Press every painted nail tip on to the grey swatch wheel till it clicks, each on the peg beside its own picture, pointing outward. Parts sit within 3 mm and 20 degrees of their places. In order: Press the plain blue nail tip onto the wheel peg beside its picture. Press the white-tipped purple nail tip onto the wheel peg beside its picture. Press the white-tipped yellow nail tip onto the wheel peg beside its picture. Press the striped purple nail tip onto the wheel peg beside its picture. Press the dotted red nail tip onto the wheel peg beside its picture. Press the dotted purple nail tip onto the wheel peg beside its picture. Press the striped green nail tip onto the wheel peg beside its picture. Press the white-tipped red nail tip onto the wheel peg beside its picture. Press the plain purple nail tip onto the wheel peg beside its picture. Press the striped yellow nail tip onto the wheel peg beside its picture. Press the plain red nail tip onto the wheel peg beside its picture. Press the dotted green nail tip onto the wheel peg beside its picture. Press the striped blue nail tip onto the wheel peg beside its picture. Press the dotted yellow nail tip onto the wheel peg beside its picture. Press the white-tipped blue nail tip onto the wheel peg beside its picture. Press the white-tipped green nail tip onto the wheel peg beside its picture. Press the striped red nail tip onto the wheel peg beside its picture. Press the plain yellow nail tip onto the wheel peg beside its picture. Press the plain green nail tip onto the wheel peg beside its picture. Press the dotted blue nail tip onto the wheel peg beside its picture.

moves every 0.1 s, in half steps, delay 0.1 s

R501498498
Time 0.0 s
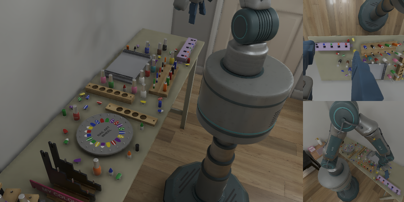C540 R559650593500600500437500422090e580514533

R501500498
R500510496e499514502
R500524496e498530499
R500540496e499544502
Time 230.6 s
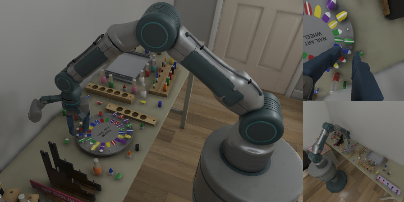C540 R431701438493600496410492457034e509578422

R474504486495422491500
R474508486493422492500
R477522487492426494500
R483534490491436496500
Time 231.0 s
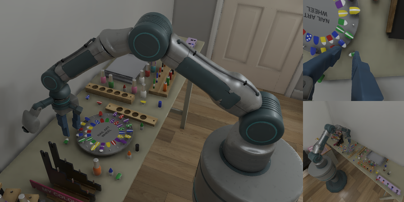C540 R426701435502600492443495418034e503586422

R488538492493454497500
R495530496496474500500
R501516498497490501500
hold
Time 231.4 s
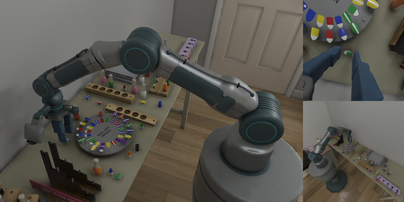C540 R422708433508599489474492404034e498596422

R502498501
hold
hold
hold
R501502503500502500500
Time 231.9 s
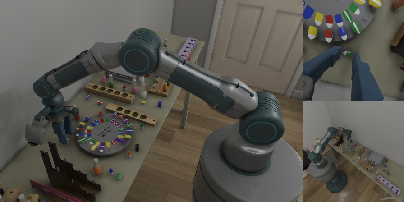C540 R422709433508599489475491404034e498597422

R499510502
R499520502
R500524500
R502518501
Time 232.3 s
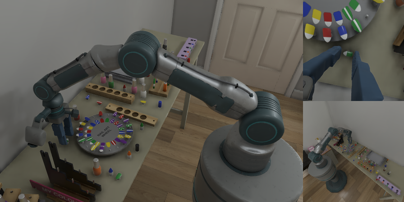C540 R422713433508599489474491404034e497599423

R504508502
R505502502
hold
hold
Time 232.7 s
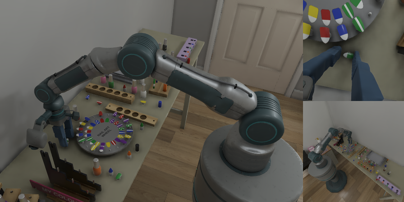C540 R422715434508599489474491404034e496601423

R502496501502500501466
hold
hold
hold
hold
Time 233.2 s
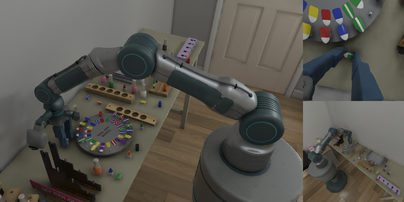C540 R422715434508599490474492404026e496601423

hold
hold
hold
R503456499
R503414499
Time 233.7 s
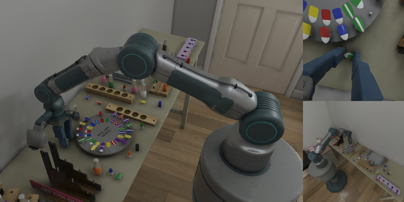C540 R422715434508599489474492404025e496601423

R505382498499494502500
R510386498499486502500
R515402496498470504500
R523428493500450504500
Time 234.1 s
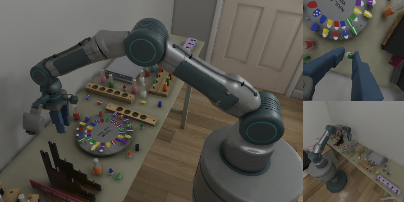C540 R423693433507599490481491402025e502589421

R533460491501428507500
R539482491502414510500
R541500492503406508500
R540508494503406508500
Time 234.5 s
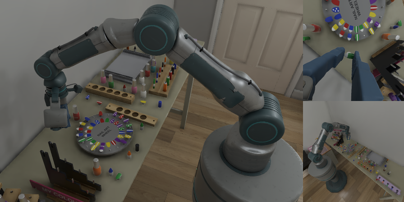C540 R429686432505600494534493406025e508578419

R539518496504406506500
R538522498505406504500
R537526497505404502500
R534524498505404502500
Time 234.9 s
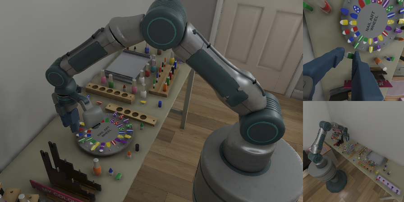C540 R436690431503600500586498448025e512572416

R532524502506406501500
R530522501507406499500
R527522499510406498500
R525522498510406498500
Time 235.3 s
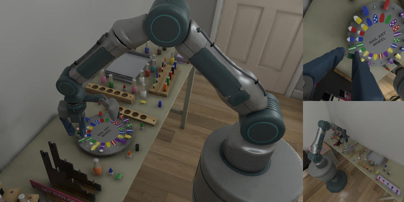C540 R442696431500600506599499514025e514570415

R525524498509406495500
R522524499510412493500
R516522499509432495500
R510518498505454498500
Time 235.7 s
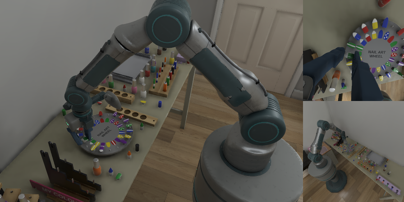C540 R446701430498599512571493570025e515569413

R507510499503476499500
hold
hold
R503502499500504500500
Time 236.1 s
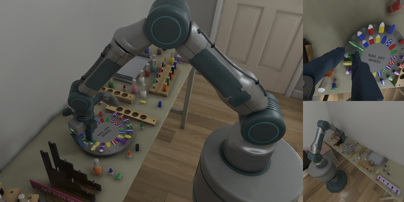C540 R447703430497599513559491580025e514569412

R503510499500506500500
R503512499
R502510501
R504508500
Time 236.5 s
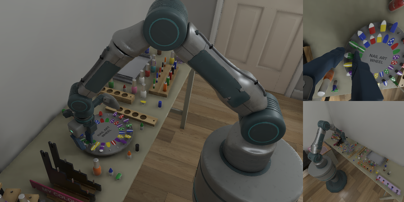C540 R447706430497599513561491578025e513571412

R504510500
R504512500
R506516501
hold
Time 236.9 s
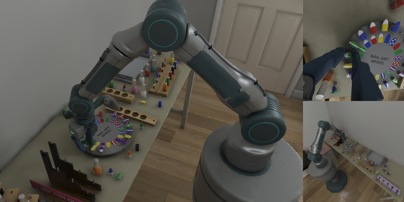C540 R447707430497599513561492578025e512572412

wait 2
R504502500
R504498500501500498510
R504496502500500500509
hold
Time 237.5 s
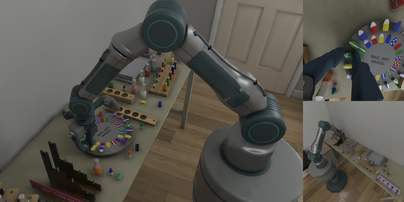C540 R447708430497599514561491578025e512572412

hold
hold
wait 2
R504492502
R505486502
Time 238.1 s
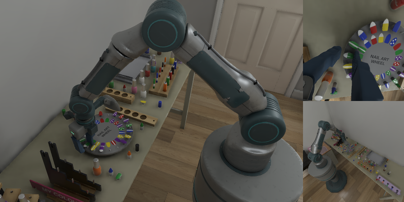C540 R448708430497599513561491578034e512572412

R505478502
R506472507500502500500
R506468531498516499500
R507470562496532500500
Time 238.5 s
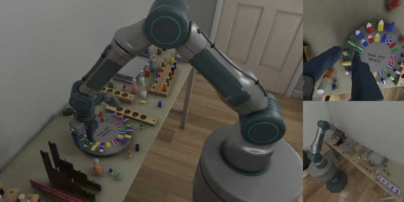C540 R448703431497599513562492578034e514570413

R509478592493546501500
R511486606491554500500
R511492611491558500500
R509494610494560499500
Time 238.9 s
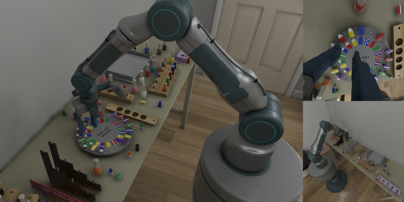C540 R450700450501600508585495553034e516570422

R509500610496558498500
R509508610496558498500
R507516609495558498500
R505522608495558496500
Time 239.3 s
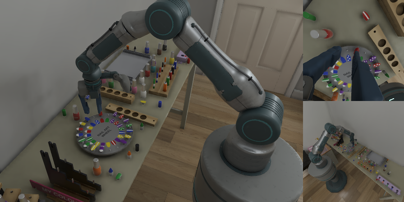C540 R451701473504600503599496514034e516576436

R505528605497556497500
R505530599500552496500
R504528577499540497500
R504524550499526497500
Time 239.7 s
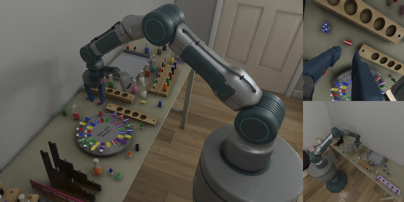C540 R451707494508600498596492475034e514589450

R501512522500512500500
R502502505
R501496498502500501500
hold
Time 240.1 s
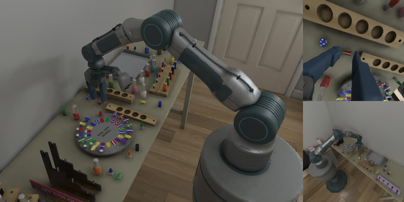C540 R452710498508600497594491467034e513595454

hold
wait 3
R499498497
hold
hold
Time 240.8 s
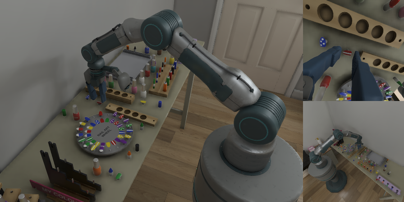C540 R451710498508600497594491467034e513595454

hold
R502502501
R501510503500498500500
R501518503
R504522502
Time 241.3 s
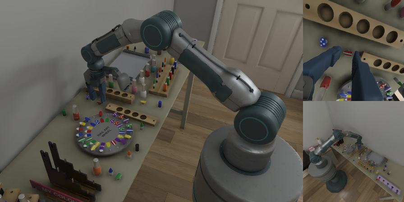C540 R451711499509600497594491468034e512597455

R502516501
R500508500
R498502499
hold
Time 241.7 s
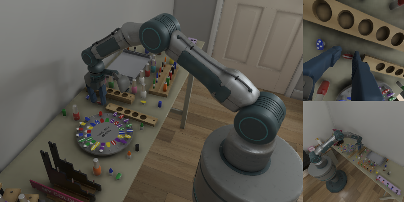C540 R451715499509600497594491468034e512599455

hold
R503496499502500501466
hold
hold
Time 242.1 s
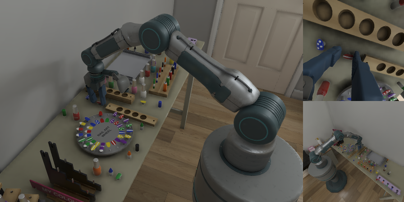C540 R451715499508600497594491468034e512599455

hold
hold
R501498498
hold
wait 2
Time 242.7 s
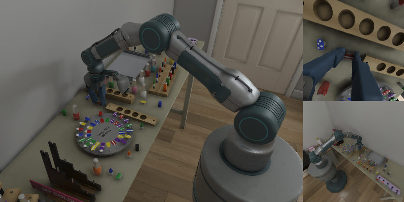C540 R450715499508600498594491468025e512599455

R507478479502526501500
R514458456506554501500
R517442435508576502500
R518448427508586502500
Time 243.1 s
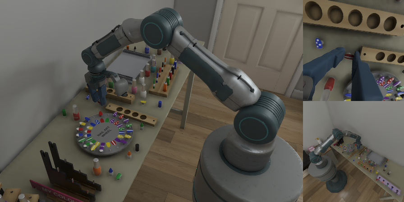C540 R452710493507600499584493445025e513593452

R516458426506592501500
R517466429505596502500
R515476430505596502500
R514484432507596503500
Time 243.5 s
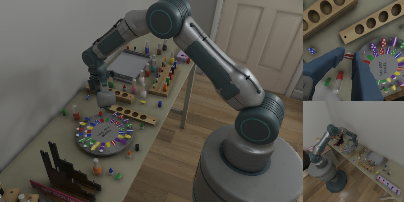C540 R455702479505600500532499405025e517579443

R513492433505594502500
R516496437505594504500
R517498439504596506500
R516496441506596507500
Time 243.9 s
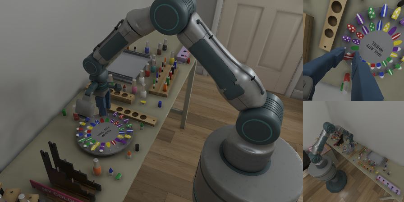C540 R458701465503600502466503406025e519572435

R516496441504596506500
R518496442504594506500
R521496446503594508500
R522496446501596507500
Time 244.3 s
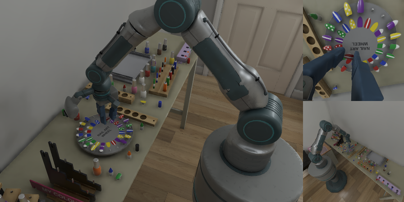C540 R461701453500600504414502449025e521567428

R524498447501596507500
R526500448501596507500
R527500446500594509500
R531500446500594509500
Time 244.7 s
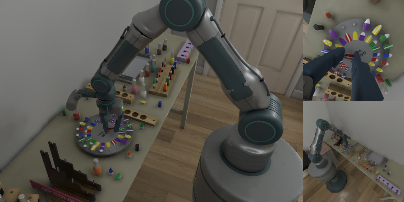C540 R465701442498600505401497515025e524562422

R531500446498594508500
R532502449498590508500
R526506462499570506500
R519508473498546504500
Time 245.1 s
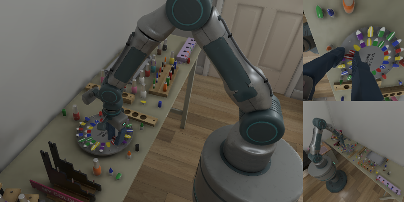C540 R471702431495600507430492571025e526559416

R510506487499522502500
hold
R503498499500502500500
hold
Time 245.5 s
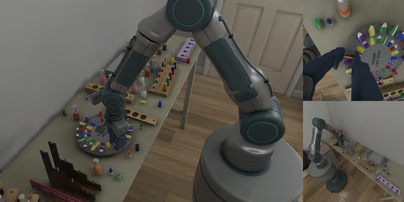C540 R473703429495600507441491580025e526558414

hold
hold
hold
R504498502
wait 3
R504504502500502500500
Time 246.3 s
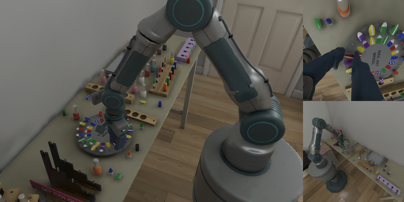C540 R473703429495600507442491581025e526558414

R505510502
R504512502500502500500
R502510501
R502508501
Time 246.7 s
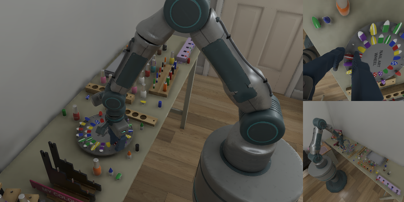C540 R473706429495600507443491582025e525560415

R504510502
R504512500
R504514500
hold
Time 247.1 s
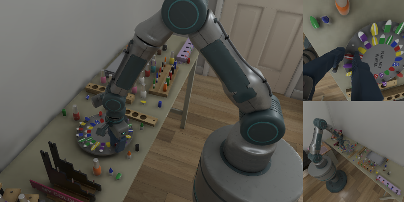C540 R473707429495600507443491582025e524561415

hold
R504502502
R502498501500500500510
R502498501500500500509
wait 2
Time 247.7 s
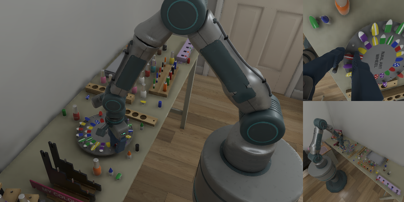C540 R473708429495600507443491582027e523561415

hold
hold
hold
hold
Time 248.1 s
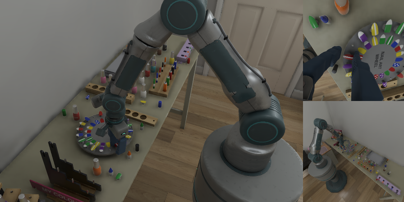C540 R473708429495600507443491582034e523561415

R501492503
R500486504
R500478504
R504474506
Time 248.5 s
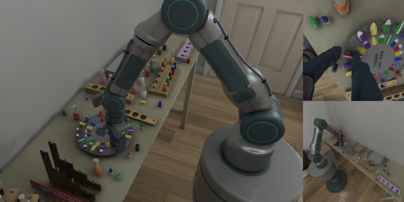C540 R473707430495600507443491582034e524560415

R511472529500492500500
R520472557500484500500
R527476585498476499500
R532482598498472499500
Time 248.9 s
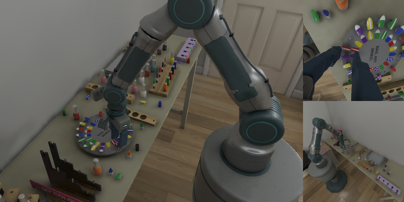C540 R474702436495600507438491578034e528558418

R533486605500468500500
R533488605500468500500
R534494604500468500500
R534500604502468501500
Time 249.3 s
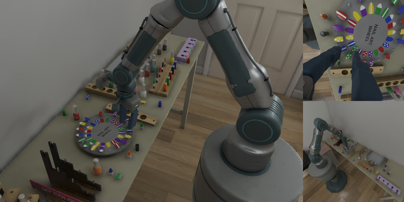C540 R481699459494600504421492561034e535557432

R534508604502468501500
R534514604502470501500
R535522602502470501500
R533524601502470501500
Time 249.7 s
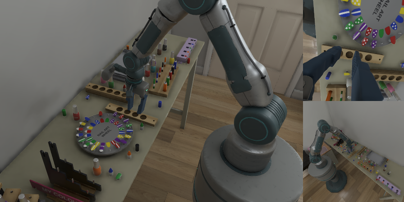C540 R488701481492600503410492542034e538561445

R532528598502470501500
R531530591502472501500
R525526571502478501500
R517520545502486501500
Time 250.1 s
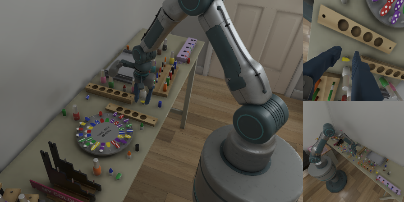C540 R494707498491600502404491525034e539567455

R507510519
R503502503
hold
hold
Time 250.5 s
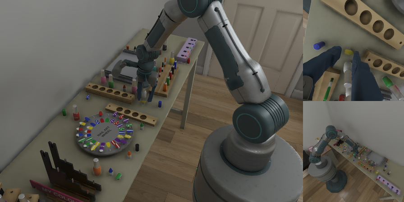C540 R496710505491600501402491519034e540570459

hold
hold
R499498497500498500500
R497498497
hold
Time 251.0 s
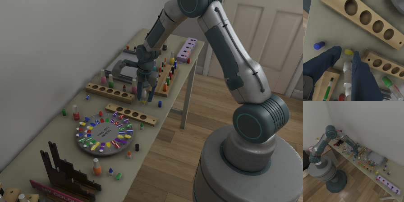C540 R496710505491600502402491518034e540570459

hold
hold
R498514499
R496528500
R498528499
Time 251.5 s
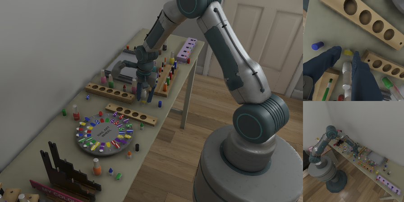C540 R495712505491600501402491518034e539571460

R503514497
hold
hold
hold
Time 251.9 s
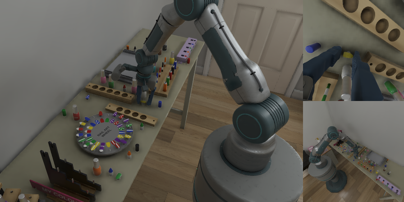C540 R495715505491600502402491518034e538573461

R501498498500500500466
hold
hold
R501496498
hold
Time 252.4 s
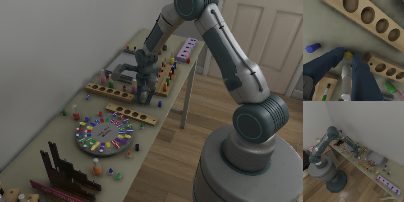C540 R495715505491600501402491518025e538573461

hold
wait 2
R489480466501478498500
R477462430502454496500
R467452399504436495500
